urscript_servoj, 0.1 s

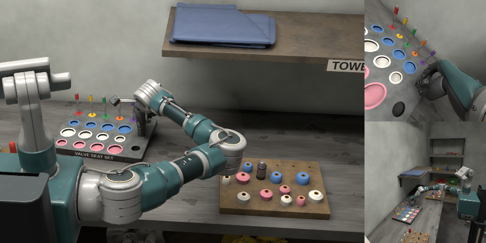R joints 78 47 -77 96 58 -63 41, 641 -142 57, 4 1 -100, 98 20 4, 26, tips 15 26 125, 24 68 126, 7 67 126, -10 43 56, -22 42 51. Torso joints 592. Base. Camera -797 -336 1058, 83 3 -56, 5 -100 2
servoj([1.3651, 0.8203, -1.3519, 1.6748, 1.0052, -1.1022, 0.7166])
rq_move(185)
set_thumb([0.015, 0.026, 0.125])
set_index([0.024, 0.068, 0.126])
set_middle([0.007, 0.067, 0.126])
set_ring([-0.010, 0.043, 0.056])
set_little([-0.022, 0.042, 0.051])
set_torso([0.592])
set_base([0.000, 0.000, 0.0000])

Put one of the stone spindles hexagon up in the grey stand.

rq_move(162)
set_thumb([0.015, 0.022, 0.125])
set_index([0.024, 0.072, 0.126])
set_middle([0.007, 0.072, 0.126])
set_ring([-0.010, 0.042, 0.059])
set_little([-0.022, 0.041, 0.054])
